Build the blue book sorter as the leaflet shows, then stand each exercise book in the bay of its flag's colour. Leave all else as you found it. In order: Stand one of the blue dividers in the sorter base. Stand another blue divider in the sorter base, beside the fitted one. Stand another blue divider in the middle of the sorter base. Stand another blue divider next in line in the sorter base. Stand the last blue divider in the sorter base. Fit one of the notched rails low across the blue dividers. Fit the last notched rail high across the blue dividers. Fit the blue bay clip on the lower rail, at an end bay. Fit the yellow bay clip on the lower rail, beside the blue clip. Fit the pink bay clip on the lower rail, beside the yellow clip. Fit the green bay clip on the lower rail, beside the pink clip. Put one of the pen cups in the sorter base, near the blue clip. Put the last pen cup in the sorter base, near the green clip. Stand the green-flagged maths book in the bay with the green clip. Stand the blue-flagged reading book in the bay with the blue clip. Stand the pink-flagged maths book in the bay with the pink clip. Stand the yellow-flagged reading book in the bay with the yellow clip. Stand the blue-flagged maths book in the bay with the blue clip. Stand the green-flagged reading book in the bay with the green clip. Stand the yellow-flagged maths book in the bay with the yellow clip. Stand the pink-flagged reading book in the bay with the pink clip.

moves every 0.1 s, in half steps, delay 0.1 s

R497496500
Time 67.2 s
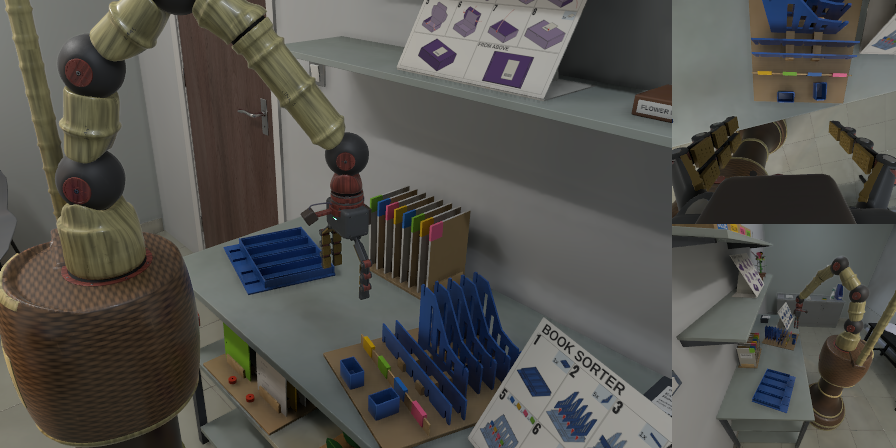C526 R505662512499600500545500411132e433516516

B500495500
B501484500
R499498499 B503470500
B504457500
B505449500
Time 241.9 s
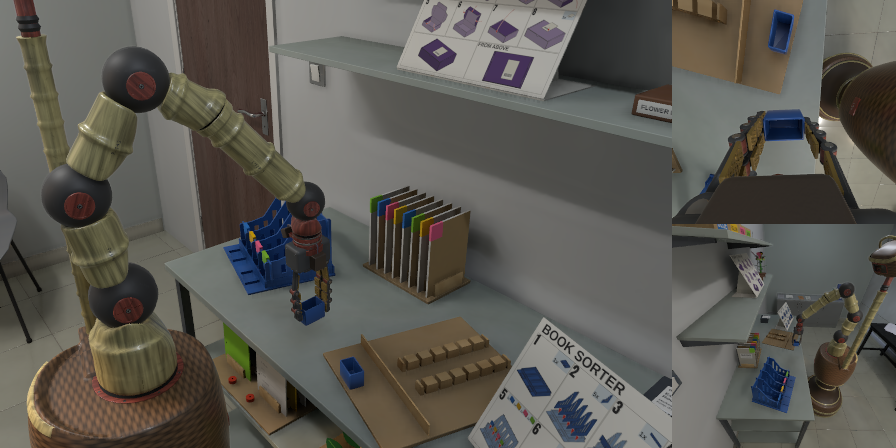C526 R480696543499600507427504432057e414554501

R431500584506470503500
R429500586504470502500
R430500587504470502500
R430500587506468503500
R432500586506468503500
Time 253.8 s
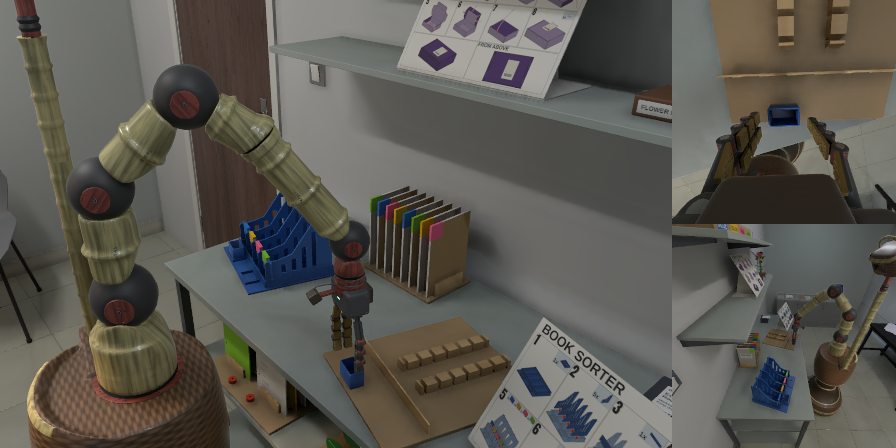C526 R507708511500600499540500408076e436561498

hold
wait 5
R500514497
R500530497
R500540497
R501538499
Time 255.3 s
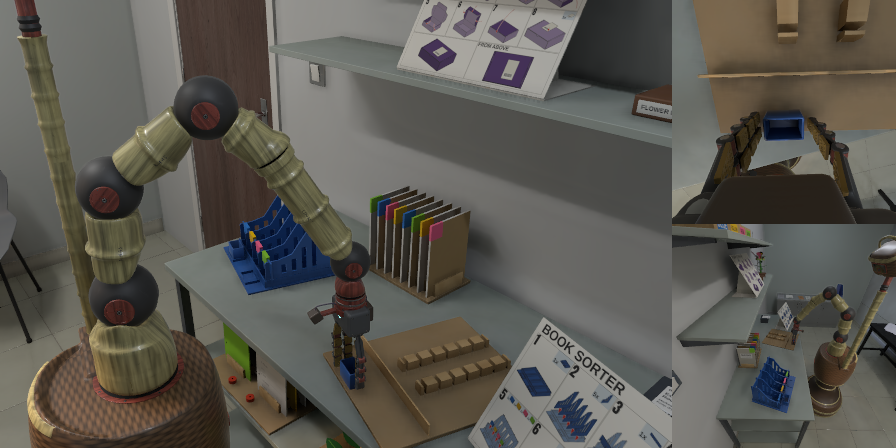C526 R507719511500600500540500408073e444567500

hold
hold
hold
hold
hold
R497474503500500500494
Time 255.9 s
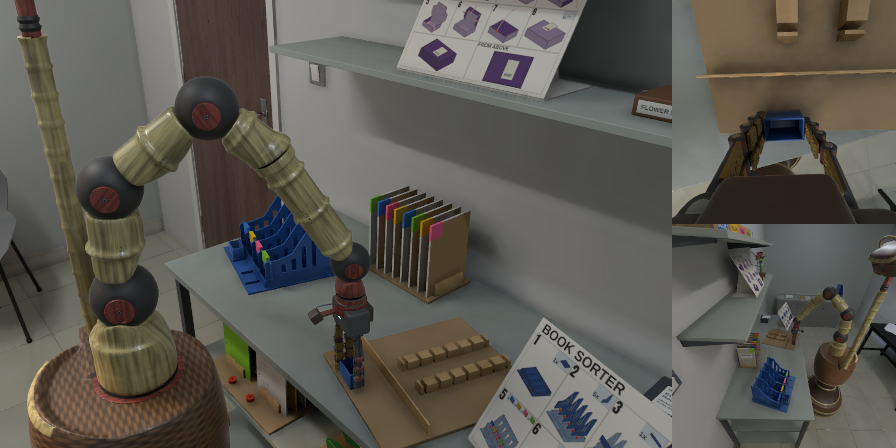C526 R507720511500600500540500408057e444567500

R491452511
R471446534501500501500
R452456560501500504500
R439468576
R436476585503500506500
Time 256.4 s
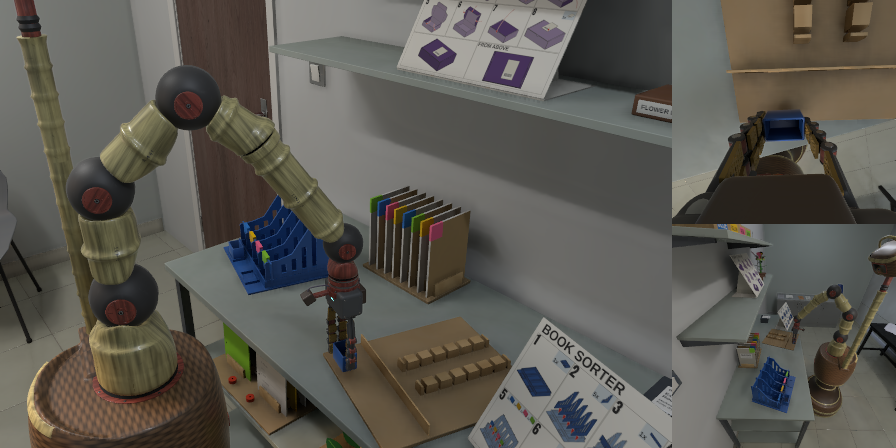C526 R501710518499600500540500408057e435562501

R433482587504500507500
R435482586504502507500
R433484584503502506500
R435484586503500506500
R433484587503500506500
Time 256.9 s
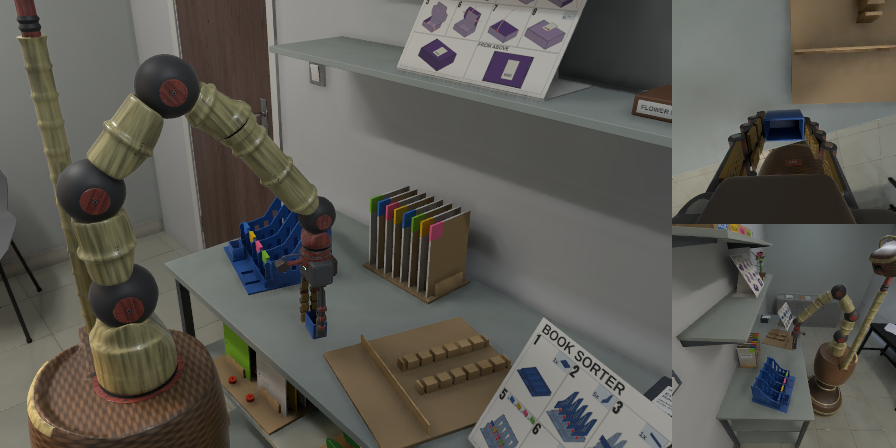C526 R484706541495600500539502408057e425558507

R435486586503500506500
R436488587504500504500
R436488587505502506500
R436486587
R436486587503500506500
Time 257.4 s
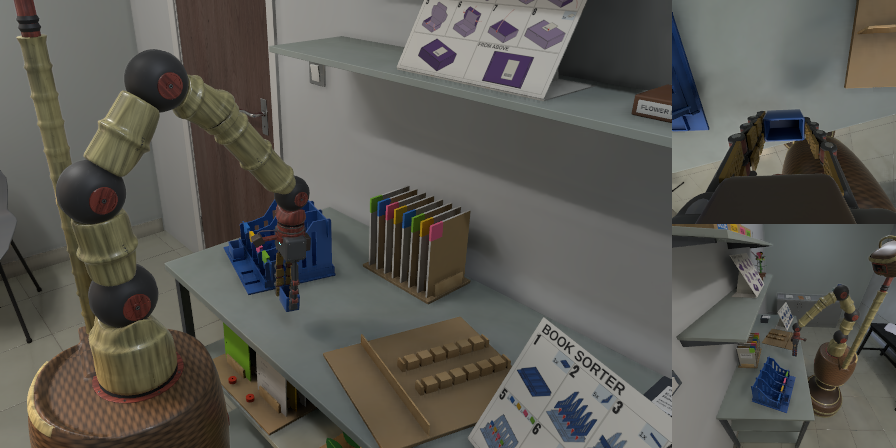C526 R467703564492600501539504408057e420558514

R436486587503500506500
R439488587503502506500
R442490590504500507500
R443492592
R448492595503500506500
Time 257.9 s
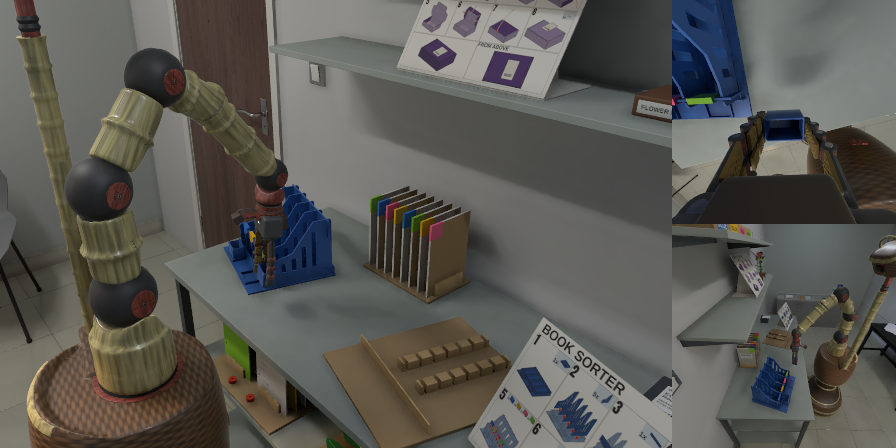C526 R450700590488599501539506408057e417559526

R451492595504500507500
R455496597504498507500
R458502597504498507500
R464524586
R471546566504500504500
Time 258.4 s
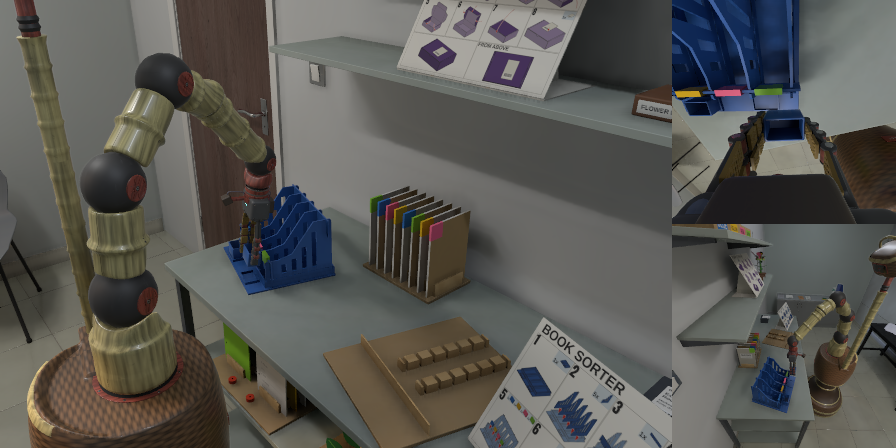C526 R439699614483599502539508408057e417564538

R483554537
R492548515
R499532501
R501516499
R501504499
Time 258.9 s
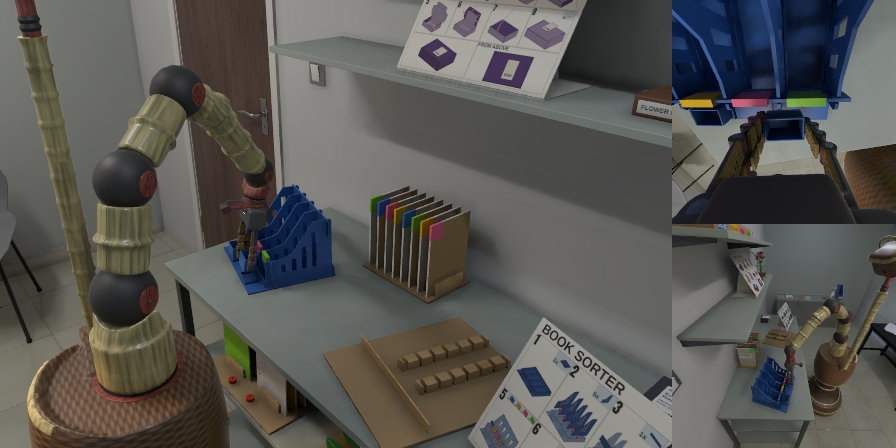C526 R434712624481598503539510408057e419572549

R499500499
hold
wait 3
R500496497
R502496496
hold
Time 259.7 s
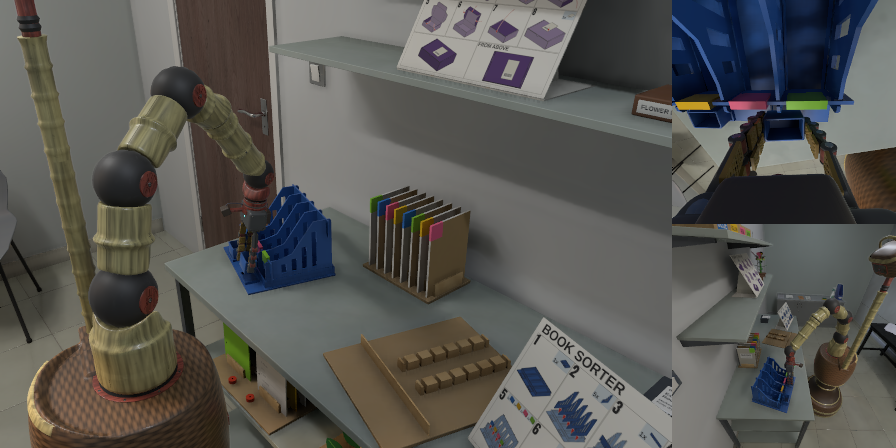C526 R434713624481598503539511408057e419572550

hold
hold
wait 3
R497504497
R496510496
R497514494
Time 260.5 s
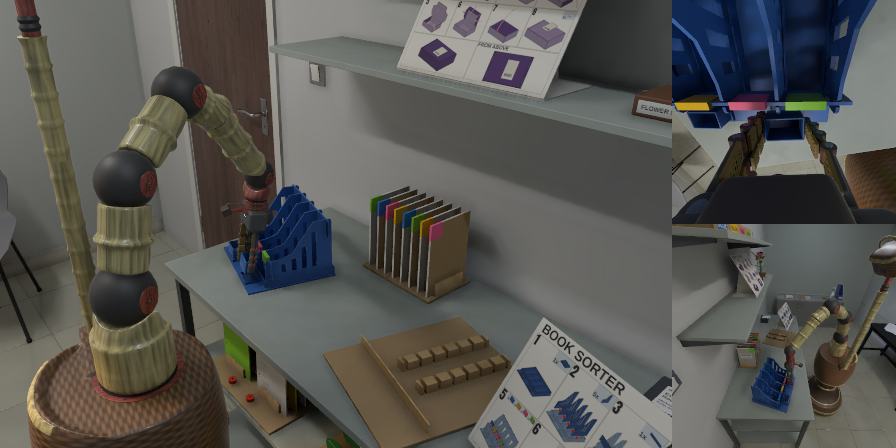C526 R434714624481598503539511408057e419573550

R499514496
R500512497
R503508497500500500500
R506502495
R506498495
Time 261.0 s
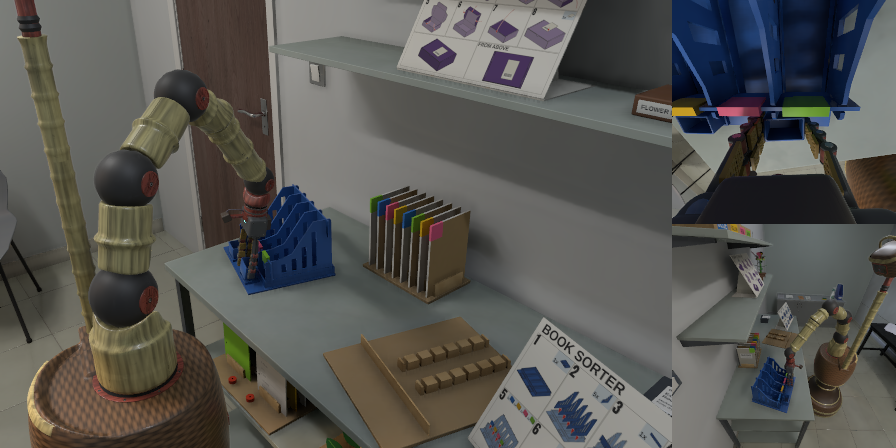C526 R435718623481598503539510408057e420574552

R504496496499500496500
R500498497498500491500
R497502497497500484500
R494502497497500481500
R492502497497500481500
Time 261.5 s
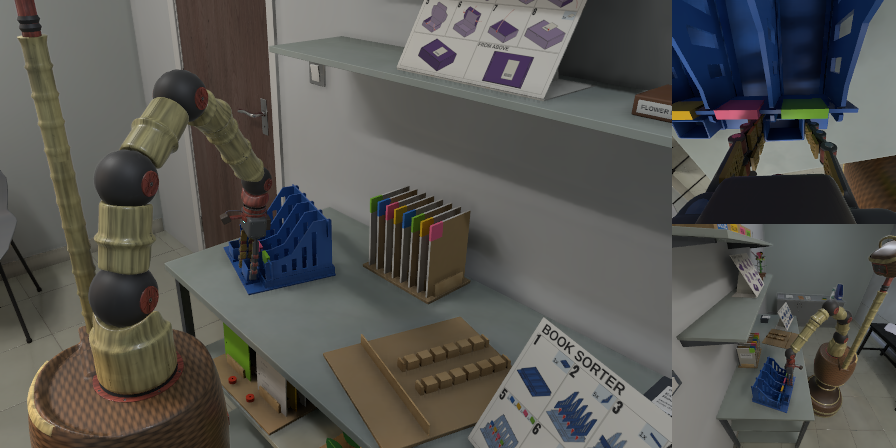C526 R436718623487599502539506408057e419574552

R493502498498500483500
R494506500498500489500
R496508498500500494500
R497506497
hold
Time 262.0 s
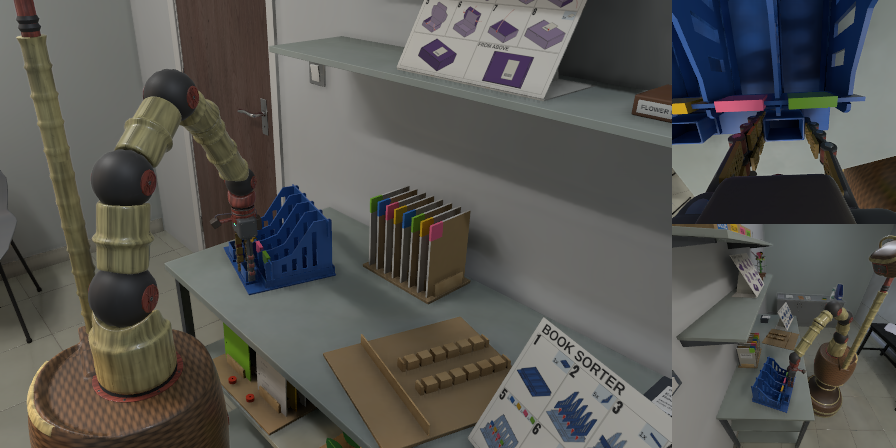C526 R434720623501600500540499408057e414574553

hold
R497500497500500500519
hold
hold
hold
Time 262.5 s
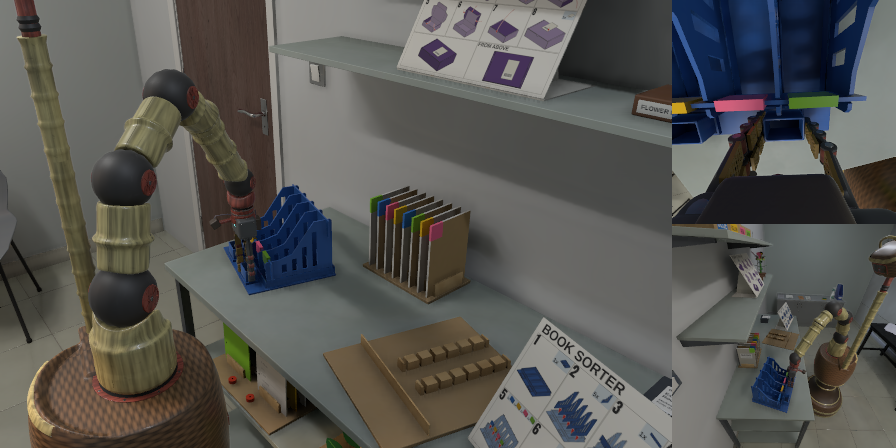C526 R434720623501600500540499408057e414574554

hold
hold
R500496497
hold
hold
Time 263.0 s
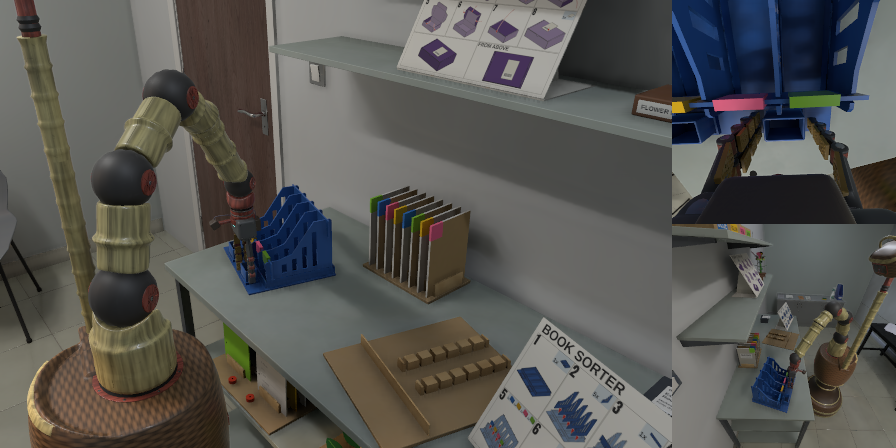C526 R434721623500600499540499408076e414574554

hold
R500474497
R500448497
R501418499
R504402499500500500460
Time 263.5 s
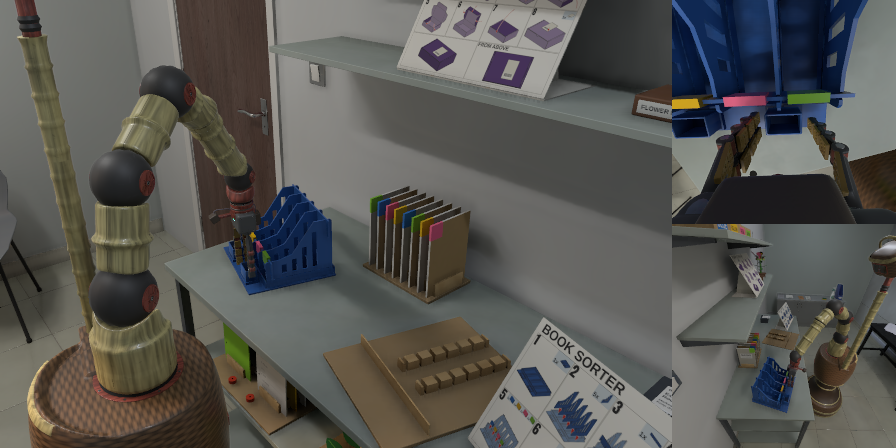C526 R434714623500600500540500408076e413572551

R521398503503500494460
R541402506505500488460
R563416510507498483500
R579428515508496479460
R588438517508496479460
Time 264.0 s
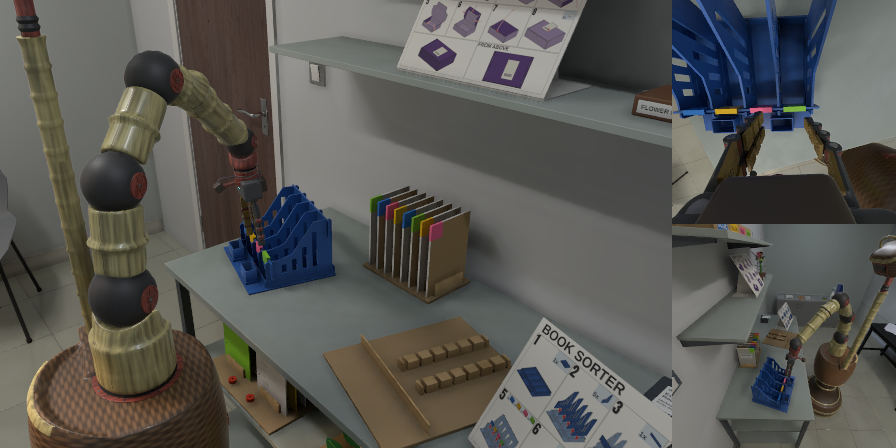C526 R447688626511599505541500409057e412562538

R591442520509496481460
R592446519507494483500
R595450519506494486500
R597452521506492486500
R597454521506492486500
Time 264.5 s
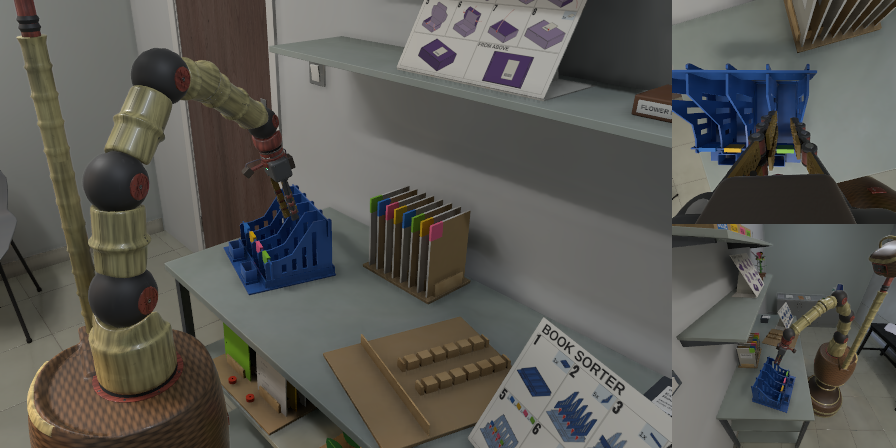C526 R473675632524596513546500411017e417561536

R597454521508492485500
R597458521508492485500
R598462519509490486500
R600466518509488486500
R601468519509488486500
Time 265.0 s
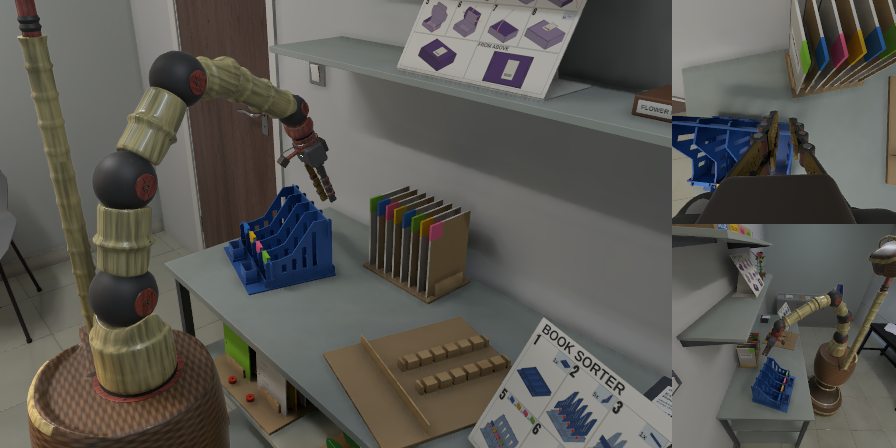C526 R496666637532592521553500415017e423562538

R601470522509488486500
R597474521509488486500
R590478516509490486500
R569486513506492489500
R545498508505494493500
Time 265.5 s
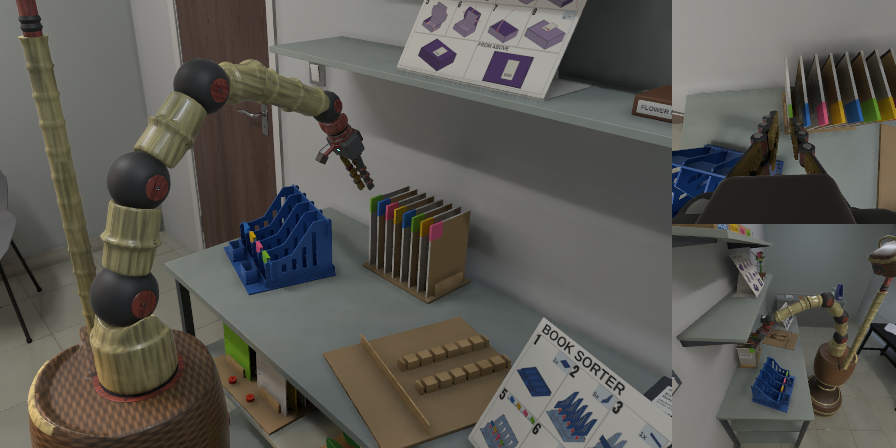C526 R522660643539587531561500421017e433567541

R521506503503496494500
R506508500
hold
hold
hold
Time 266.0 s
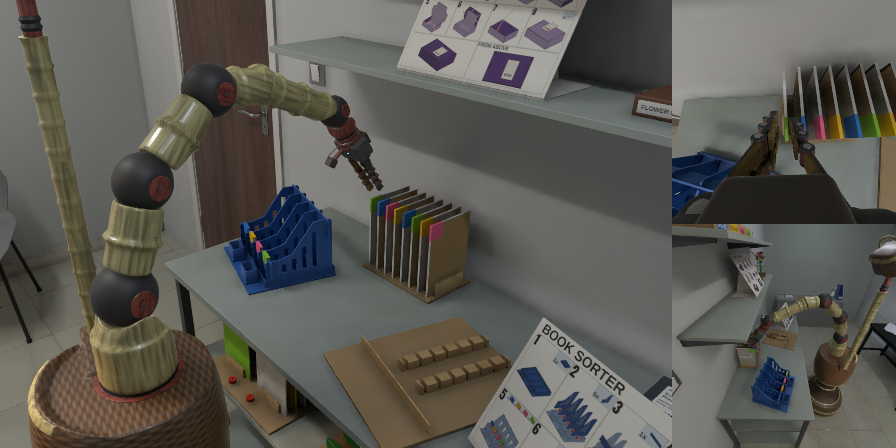C526 R527662644541585533563499423017e436569542

hold
R500514494501500501500
R503532492
R502544493
R499544496
R497538497
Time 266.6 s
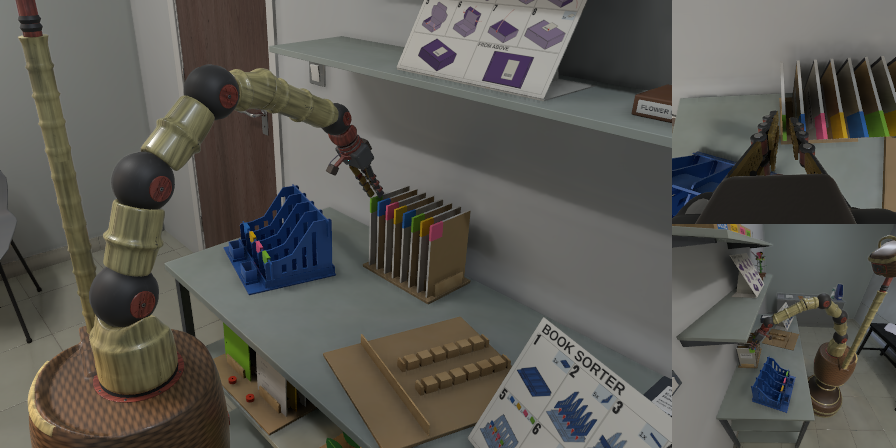C526 R527669643540585533563500423017e438571543

R499524496500498500483
R499510496
R499504496
hold
hold
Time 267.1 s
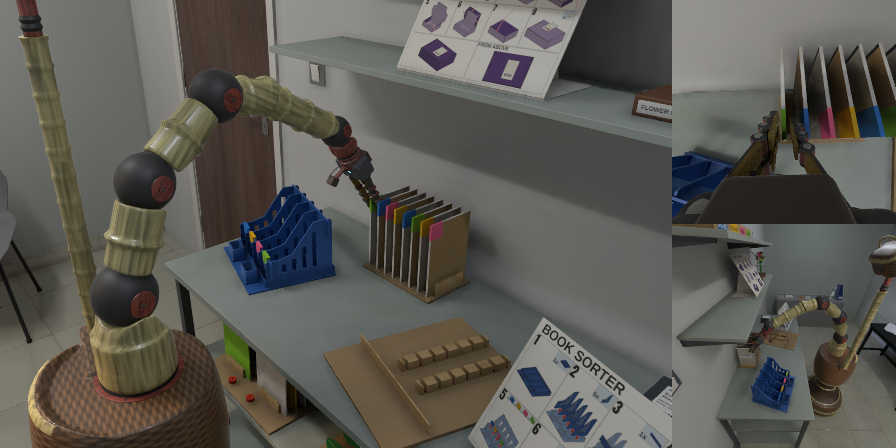C526 R527675643540585533564500423017e439572544

hold
hold
hold
hold
R500470497
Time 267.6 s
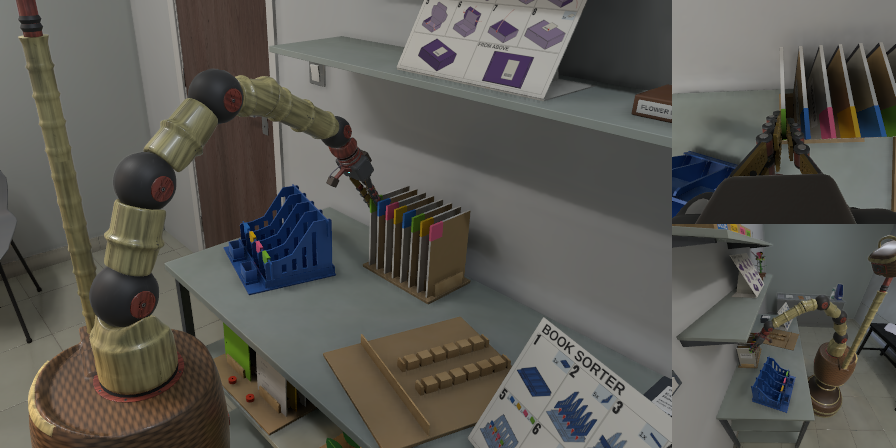C526 R527675643540585533564500423006e439572544

R499442496
R495410494
R488394489
R475388482
R465394473
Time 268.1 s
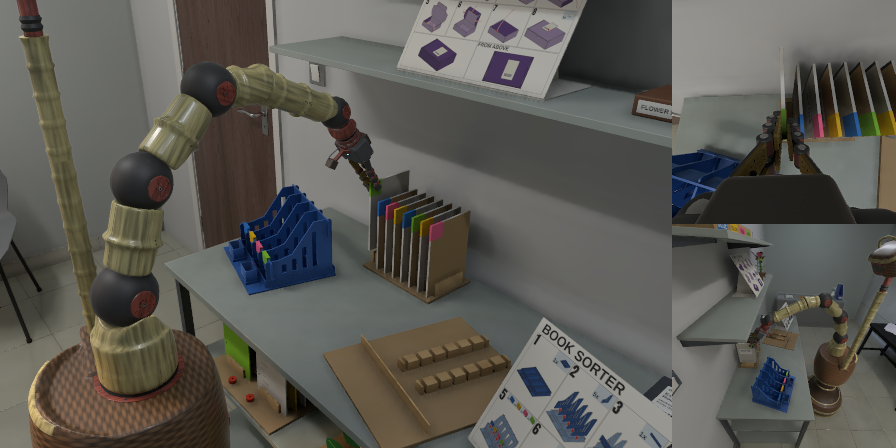C526 R526659642540585533564500423006e435567540

R448406461
R436416453500498500500
R426428448
R419438446500500500500
R410450451500504500500
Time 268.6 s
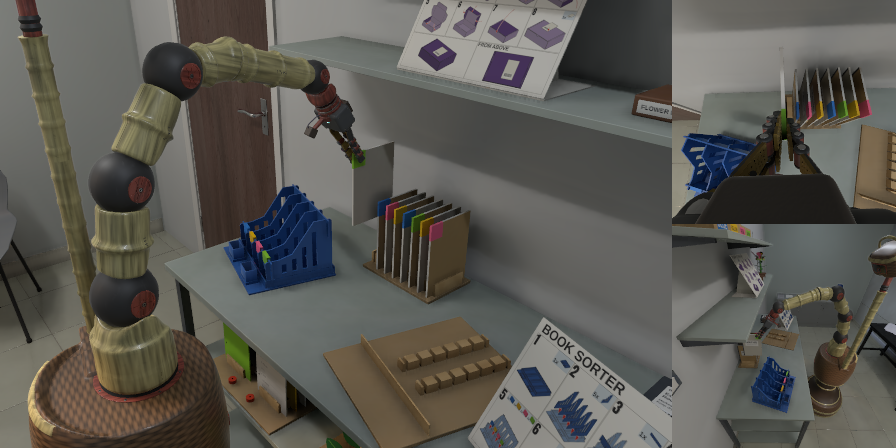C526 R512636632540585534565500424006e422556525

R400458458499508501500
R394468466499512501500
R392476476500516503500
R389486484500518503500
R386492490500520503500
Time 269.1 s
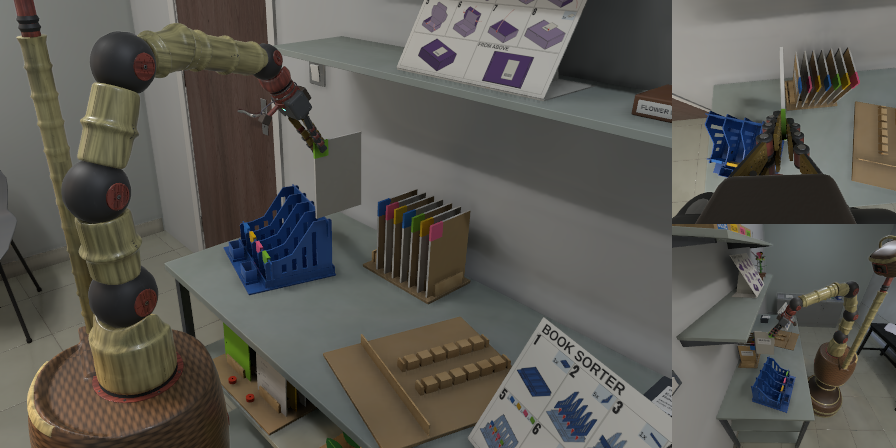C526 R483625622543585530556500417006e404549508

R386498493500522500500
R386502493499520501500
R387512489500516503500
R390526483500512503500
R395540479501508501500
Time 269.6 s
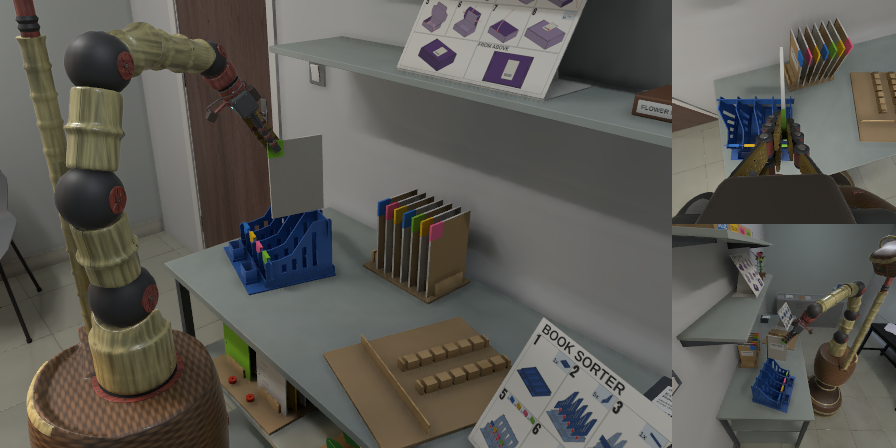C526 R453626620548585522542500409006e398549503

R401552476
R409562477
R420566478
R444560483
R471552489
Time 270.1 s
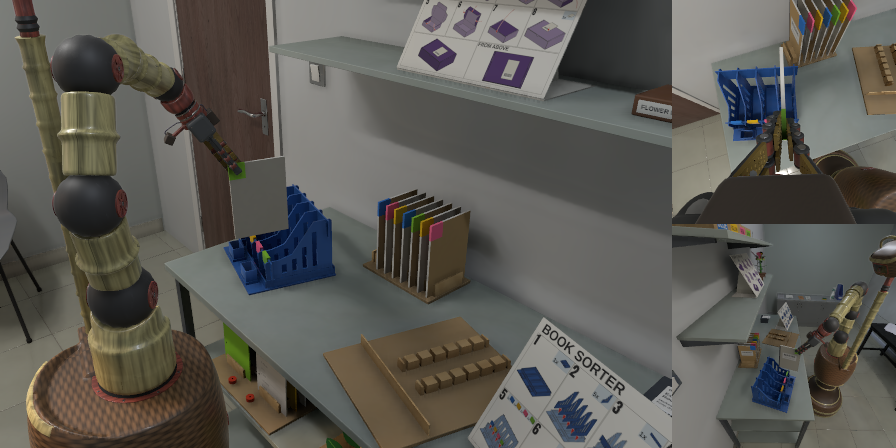C526 R431640615549585521539501408006e396550500

R489536494
R497520497
R497504497
hold
hold
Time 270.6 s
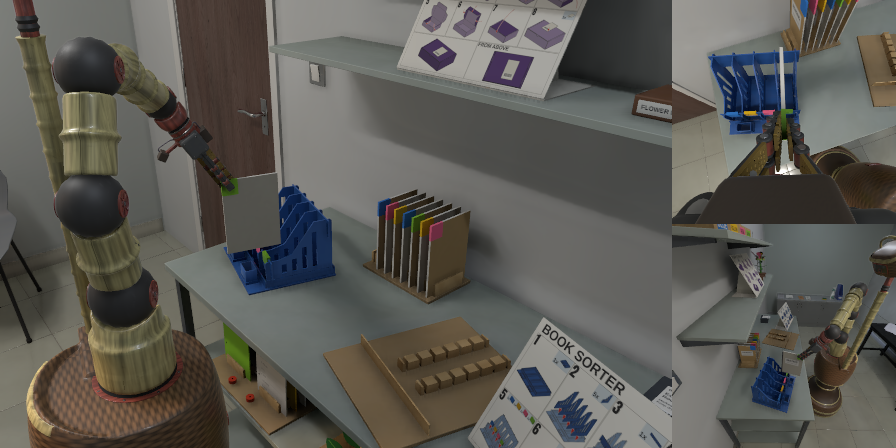C526 R427649614548585521539501408006e396550502

hold
hold
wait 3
R518496505
R540496515
R561498523499498499500
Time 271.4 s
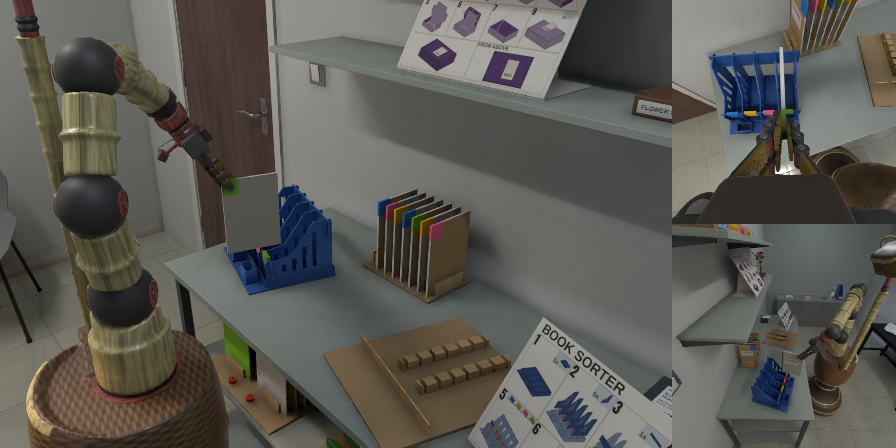C526 R430649615548585521539501408006e396551504

R572498529
R575496529
R574496528502500496500
R565502525
R554510521
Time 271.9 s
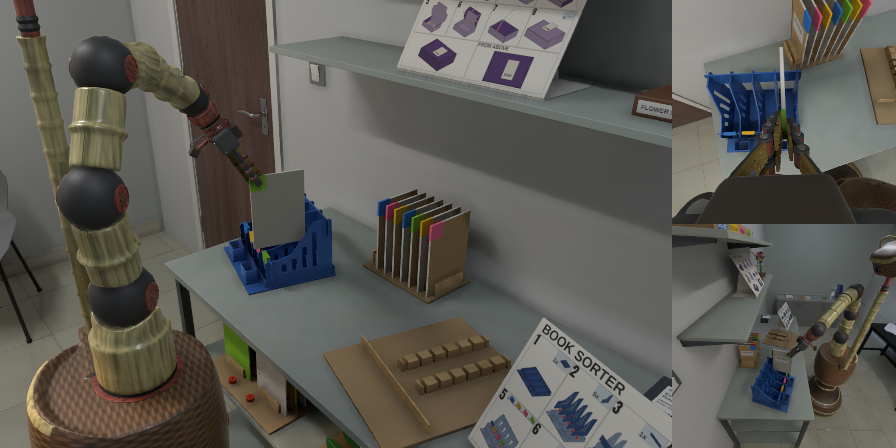C526 R447649623548585520540499408006e399552511

R532524512500500497500
R510538502
R496550498
R491558502499498499500
R489562512492500497500
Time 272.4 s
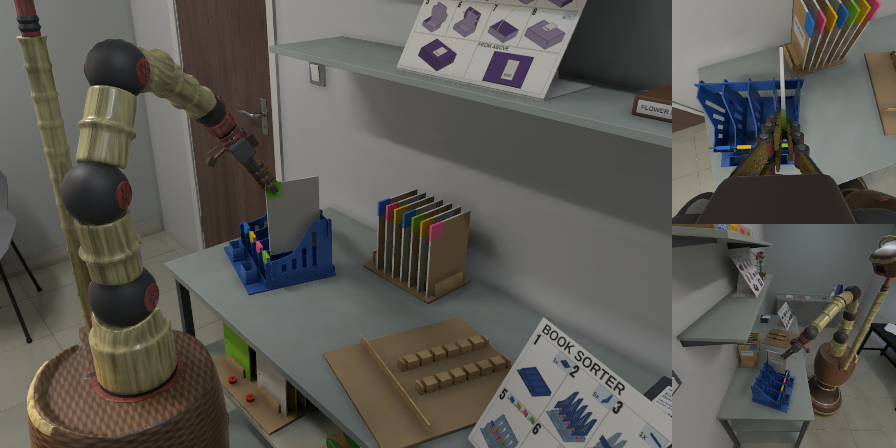C526 R455658626549585520540499408006e402554519

R489558521490500495500
R489550521490500495500
R491536511494500497500
R496524501
R499518496
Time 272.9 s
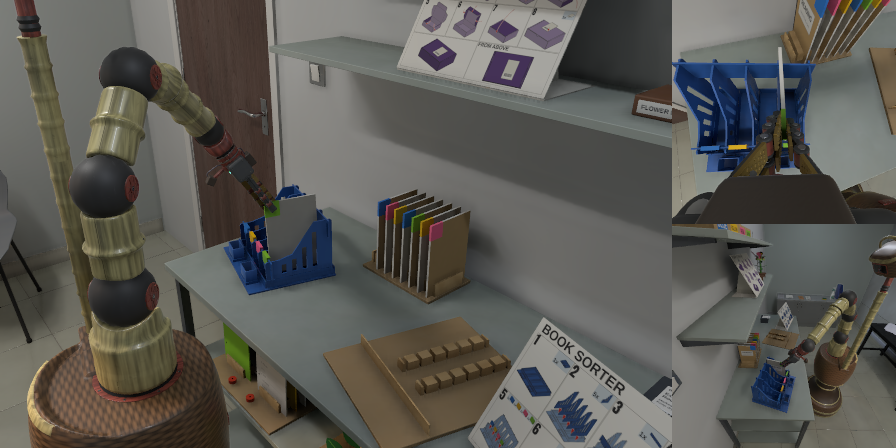C526 R452674631552584513540490409006e402560532

hold
R499502499
hold
hold
R499502496500500500510
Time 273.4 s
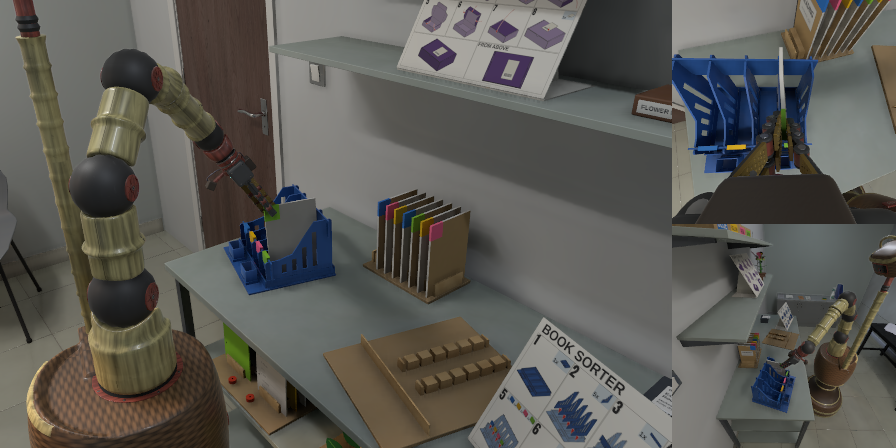C526 R452676631552584514540491409006e403561533

R500502494500500500507
hold
hold
hold
hold
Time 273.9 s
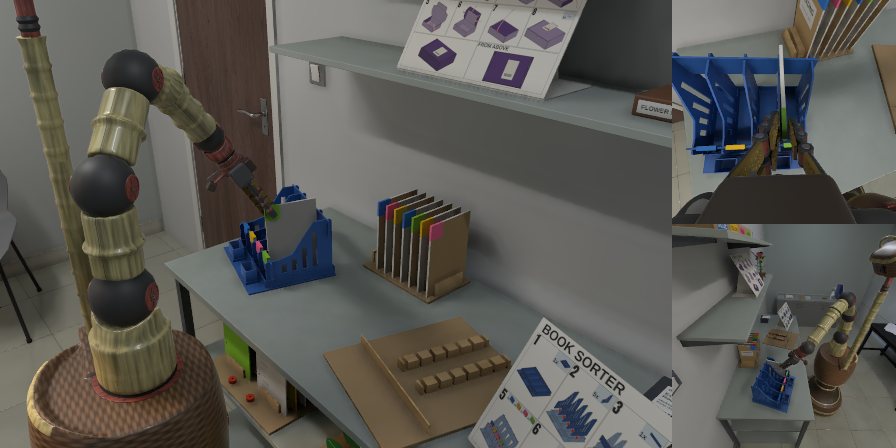C526 R452677631552584514540490409015e403561534

hold
hold
R499496499
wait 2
R500474497
R500448497500500500504
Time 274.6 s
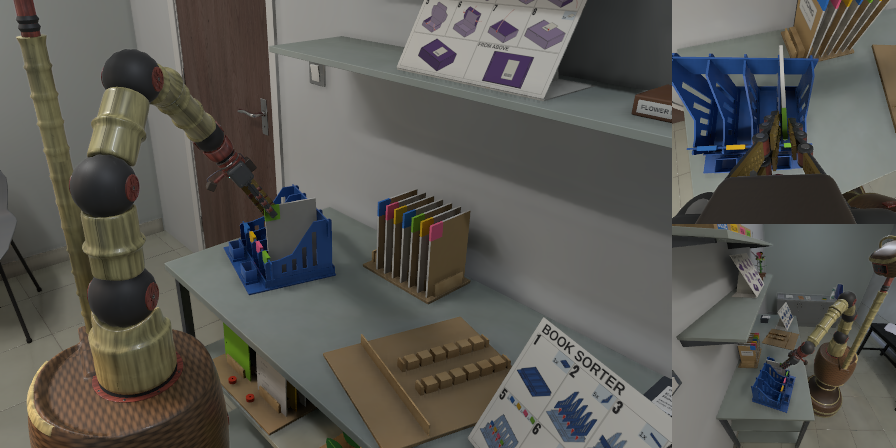C526 R452677631552584514540490409013e403561534

R504422496
R516416497503498500500
R550434501504496502500
R583462503504494502500
R603480504504494502500
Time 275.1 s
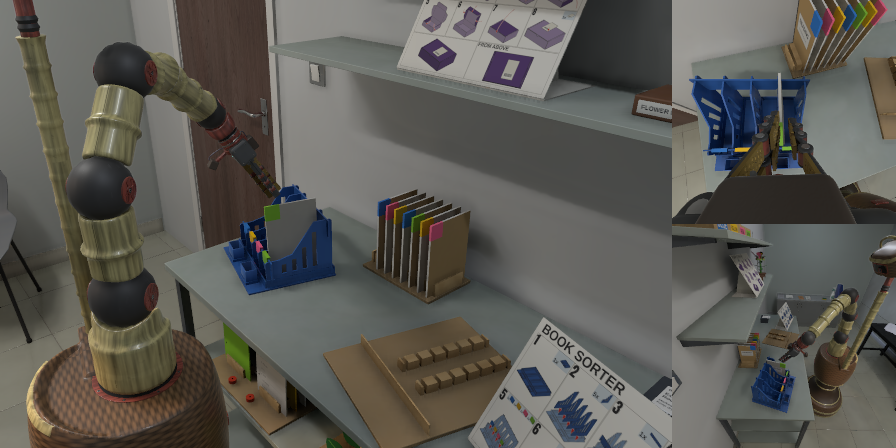C526 R459659631551585517542493409017e405556526

R603480504503494500500
R600478501503494500500
R600478501501494499500
R602480500501494499500
R602482502501494499500
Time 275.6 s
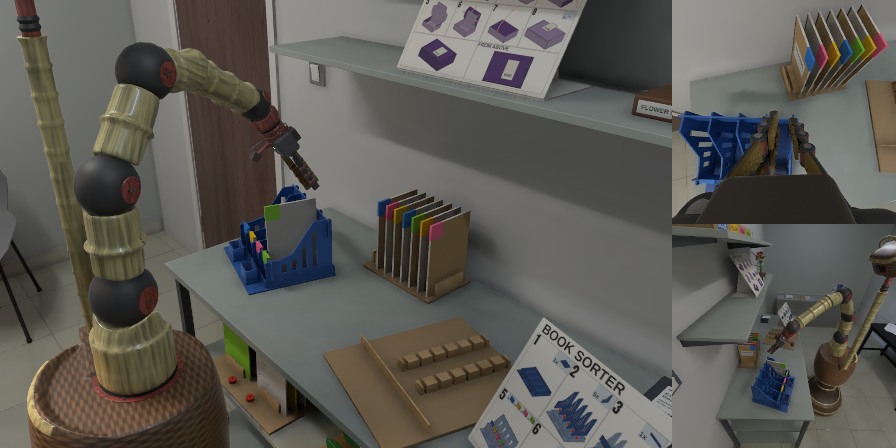C526 R487655633548585521547495412017e414557529

R603488504503492500500
R602494505503490500500
R602502505504488499500
R600510507504486499500
R595514506503484500500
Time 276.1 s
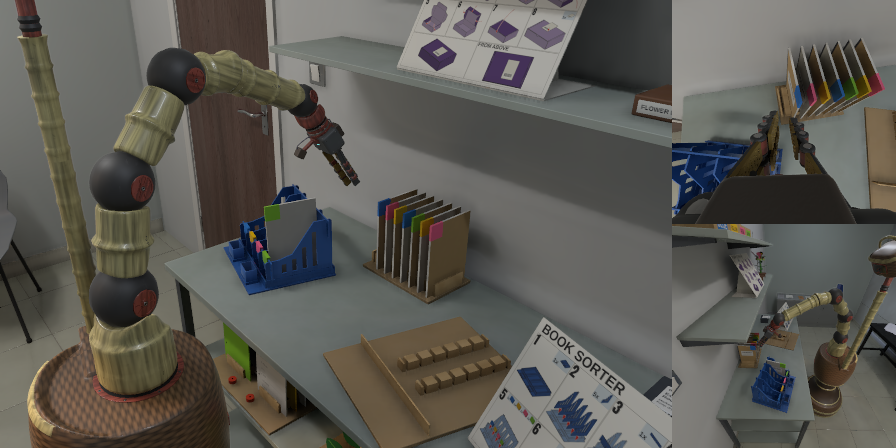C526 R513654635545585526554497416017e425561534

R585518507503484500500
R562520506504488499500
R535522503503492497500
R513516499
R501510499
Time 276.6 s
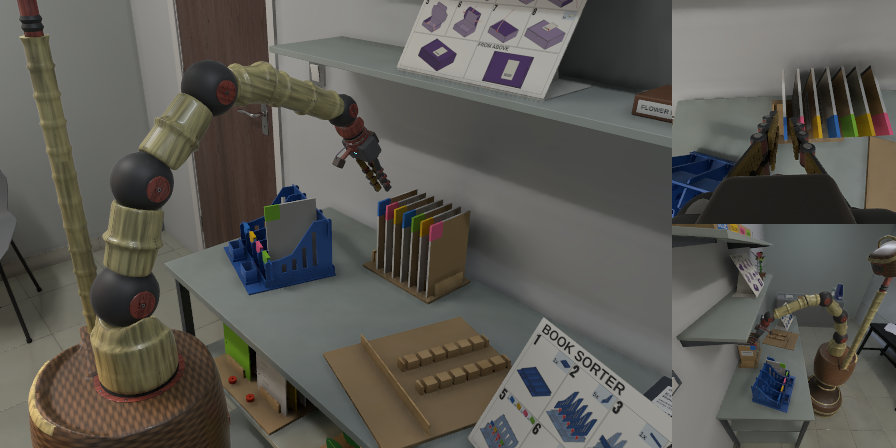C526 R532660637541585533564499423017e437567538

hold
R497500497500500500500
hold
hold
hold
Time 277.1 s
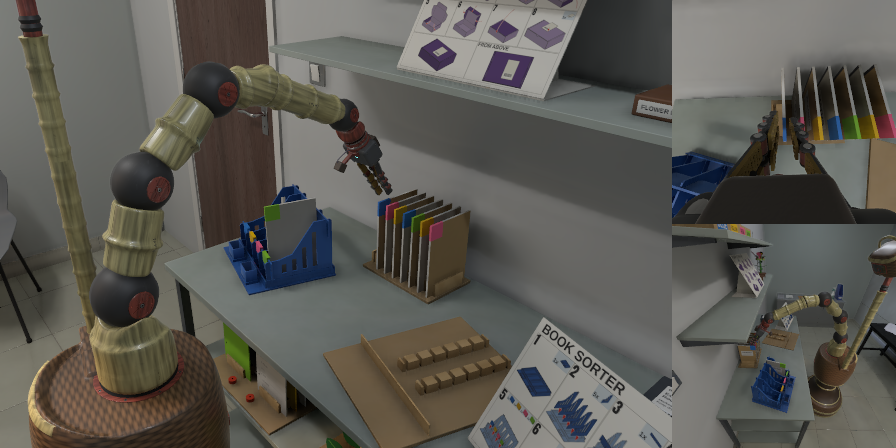C526 R533662637541585533564499423017e438568539

R499512496501500501500
R497530494
R499544496500500503500
R499542496
R499536496
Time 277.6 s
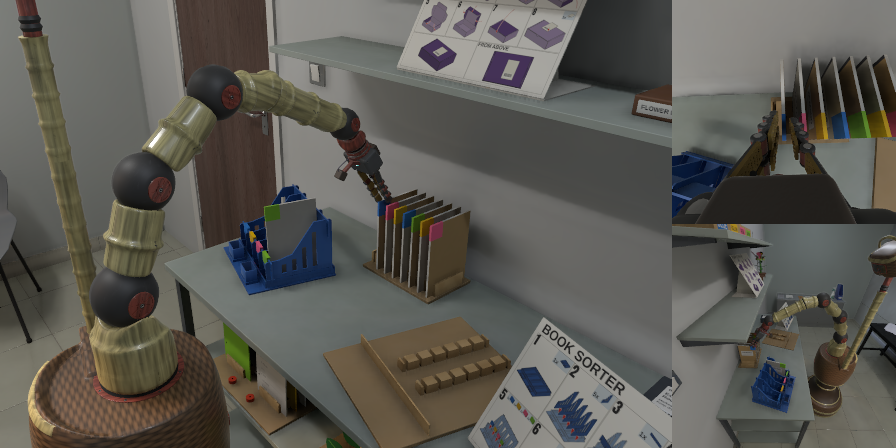C526 R533669637540585533564500423017e439570540

R497526497501500499483
R497512497
hold
R500498497
R500498497
